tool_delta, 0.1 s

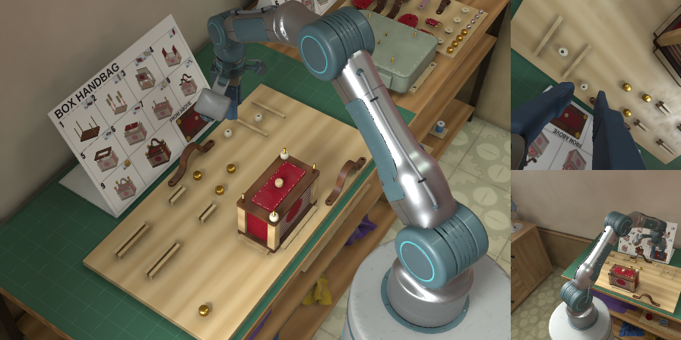R -60 1280 1264, -1 100 -6, -15 -7 -99, 36. Camera 1404, 0 76 65, 100 0 0

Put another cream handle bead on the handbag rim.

R491488540501502471500
